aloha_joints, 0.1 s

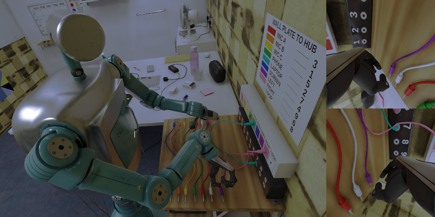R joints 44 -2 -63 70 -12 -101 34, 491 -95 37, -11 -67 -73, 98 3 -17, 7, tips 17 31 106, 18 63 108, 6 43 74. L joints 22 25 -32 97 -16 -89 13, 476 337 37, -15 67 -73, -98 -3 17, 7, tips 17 -31 107, 18 -63 108, 6 -43 74. Torso joints 355. Base. Camera 395 -504 778, -16 78 -60, 99 8 -15
[0.392, 0.429, -0.561, 1.686, -0.280, -1.560, 0.223, 0.08, 0.017, -0.031, 0.107, 0.018, -0.063, 0.108, 0.006, -0.043, 0.074, 0.766, -0.027, -1.106, 1.222, -0.218, -1.756, 0.585, 0.07, 0.017, 0.031, 0.106, 0.018, 0.063, 0.108, 0.006, 0.043, 0.074, 0.355, 0.000, 0.000, 0.000]

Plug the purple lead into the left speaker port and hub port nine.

[0.387, 0.429, -0.563, 1.679, -0.282, -1.548, 0.228, 0.08, 0.017, -0.031, 0.106, 0.018, -0.063, 0.108, 0.006, -0.043, 0.075, 0.761, -0.025, -1.107, 1.221, -0.216, -1.745, 0.586, 0.08, 0.018, 0.030, 0.106, 0.017, 0.063, 0.107, 0.006, 0.043, 0.075, 0.355, 0.000, 0.000, 0.000]
